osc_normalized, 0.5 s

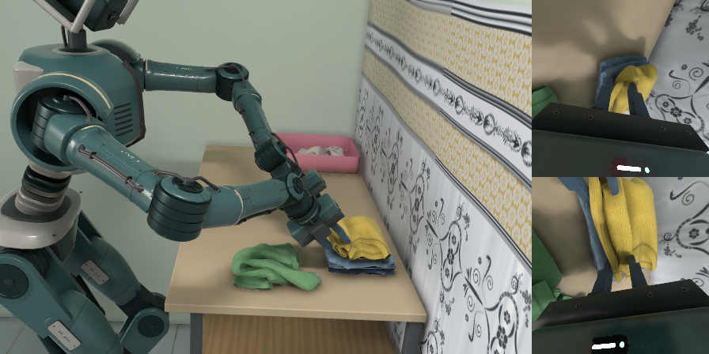R 604 -144 63, 65 28 -71, 73 1 68, 27. L 596 -36 64, 68 -12 -72, 73 1 69, 27. Base. Camera 344 -1238 646, 8 93 -37, 100 -6 6

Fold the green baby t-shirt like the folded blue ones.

[-0.029, 0.000, 0.035, 0.005, -0.005, -0.001, 0.38, -0.034, 0.002, 0.032, 0.000, 0.000, 0.000, 0.39, 0.000, 0.000, 0.000]
